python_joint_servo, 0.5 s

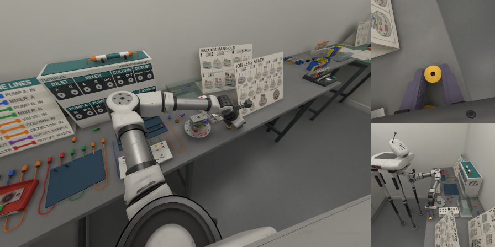R joints -19 102 97 114 94 40 -19, 619 -418 28, 10 -64 -76, -99 -15 0, 23. Torso joints 612. Base. Camera 248 -21 505, 67 -18 -71, -26 -96 0
arm.servo_j([-0.329, 1.778, 1.691, 1.991, 1.644, 0.696, -0.335])
arm.gripper.move(0.023)
torso.move(0.612)
base.move(0.000, 0.000, 0.000)

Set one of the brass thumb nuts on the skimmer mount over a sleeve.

arm.servo_j([-0.395, 1.707, 1.711, 2.049, 1.821, 0.566, -0.411])
arm.gripper.move(0.000)
